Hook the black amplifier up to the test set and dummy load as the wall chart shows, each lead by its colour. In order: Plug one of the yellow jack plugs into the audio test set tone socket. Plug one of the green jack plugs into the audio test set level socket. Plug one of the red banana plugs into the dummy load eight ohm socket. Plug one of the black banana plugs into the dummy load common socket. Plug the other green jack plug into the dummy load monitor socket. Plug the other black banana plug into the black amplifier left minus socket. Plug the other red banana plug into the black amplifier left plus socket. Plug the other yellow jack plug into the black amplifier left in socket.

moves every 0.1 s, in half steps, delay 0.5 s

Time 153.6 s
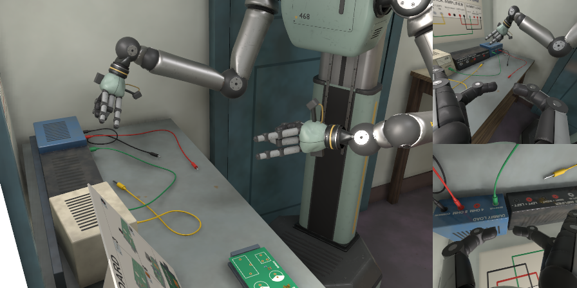C527 R413631560459585466552490415024t500478629i523603629m500520631r477602629e517617599 L540617503416518552553501585024t500522629i523399630m500480630r477399630e663609506

R622492454510472502500e512512538
R628500459509472499500e515510532
R633506468506472496500e517510531
R631508478505472493500e518508529
R625512486506472492500e518506525
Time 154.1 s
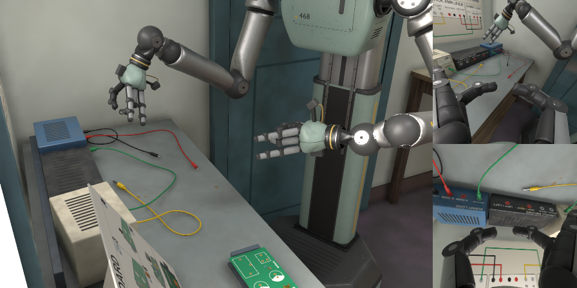C527 R435622547457585470567508427024t500478629i523603629m500520631r477602629e520621611 L540617503416518552553501585024t500522629i523399630m500480630r477399630e663609506

R612512493504476491500e515506521
R594512499502480490500e514504517
R579510503504484491500e514504513
R556506506503488493500e510502507
R534502506500492496500e507502503
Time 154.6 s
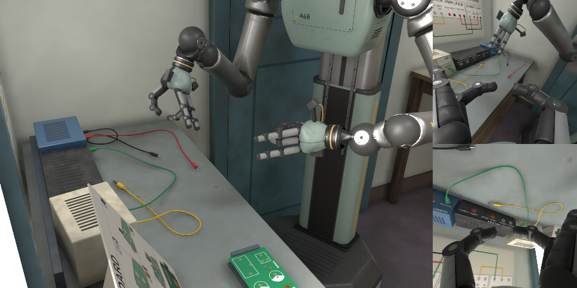C527 R471623537467588466584511448024t500478629i523603629m500520631r477602629e524624622 L540617503416518552553501585024t500522629i523399630m500480630r477399630e663609506

R514500502e504500500
R504498502501500498500
hold
hold
hold
